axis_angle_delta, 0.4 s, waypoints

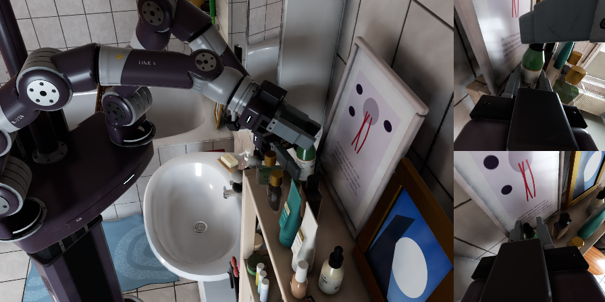R 598 136 1577, 91 19 -37, 20 -98 0, 30. L 599 137 1497, 87 -49 -9, -49 -87 0, 35. Camera 815 -446 2066, -42 62 -66, 83 56 0

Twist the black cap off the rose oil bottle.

right position: 0.1 0.1 -0.1; rotation: -0.02 0.03 -1.00 6.4; gripper: 0.9
left position: 0.0 0.1 -0.1; gripper: 2.0
